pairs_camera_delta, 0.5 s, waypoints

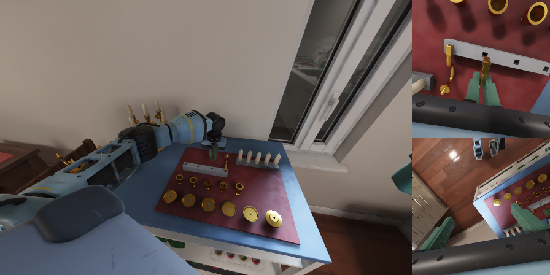R 251 58 109, 0 80 60, -86 -30 40, 110. L 35 105 712, -1 83 56, -98 -13 17, 9. Base. Head 30 36. Camera 591, 0 -81 -59

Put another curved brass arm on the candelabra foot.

R: position x=+0 y=+0 z=+0 | L: position x=-56 y=-33 z=-38 rotation rx=+0.2 ry=+8.2 rz=+6.1 grip=-9 | base forward=+0 left=+0 turn_left=+0.0
